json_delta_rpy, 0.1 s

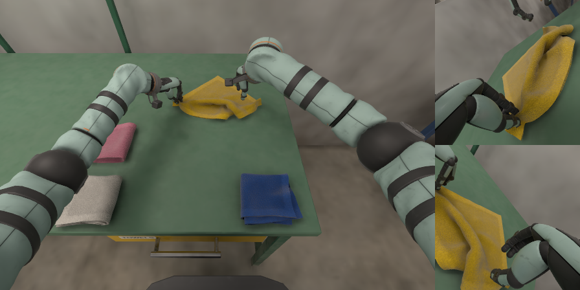R 677 -75 912, 5 1 -100, 99 14 5, 30, tips 13 18 104, 18 61 105, 3 61 105. L 712 134 851, 17 -14 -97, -75 62 -23, 0, tips 12 -30 106, 19 -43 106, 3 -41 106. Base. Head 0 45. Camera 150 0 1342, 60 0 -80, 0 -100 0

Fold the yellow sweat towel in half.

{"right": {"position": {"x": -4.4, "y": 12.2, "z": -4.1}, "rotation": {"roll": -0.1, "pitch": 0.7, "yaw": -1.7}, "grip": 0.38}, "left": {"position": {"x": -0.3, "y": 0.3, "z": -0.2}}}
